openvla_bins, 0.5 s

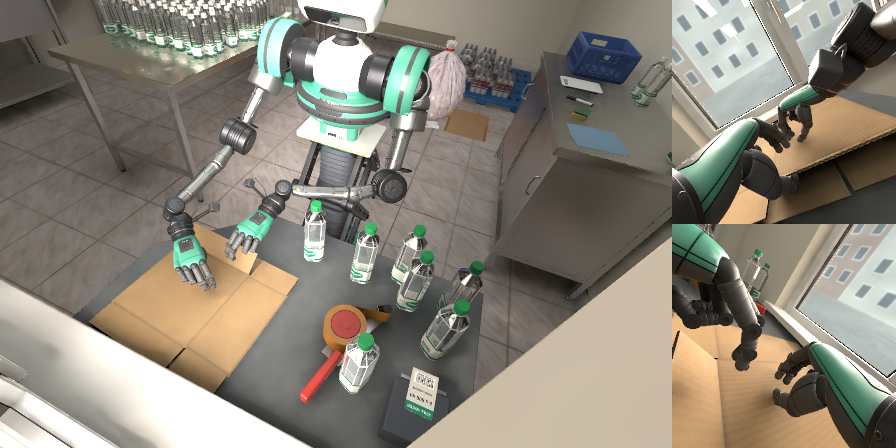R -347 159 870, 22 88 43, 40 32 -86, 12, tips 16 34 124, 24 61 126, 6 61 125, -10 40 66, -21 39 59. L -284 81 917, -43 84 34, 29 -23 93, 40, tips 15 -20 125, 23 -75 125, 7 -75 125, -10 -41 66, -21 -39 60. Base. Camera 792, 8 -69 -72

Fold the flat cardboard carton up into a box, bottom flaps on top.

128 128 128 128 128 128 101 128 128 128 128 128 128 128 128 128 128 128 128 128 128 128 124 132 120 152 141 123 74 126 141 129 128 135 128 128 136 128 128 128 128 128 128 128 128 128 128
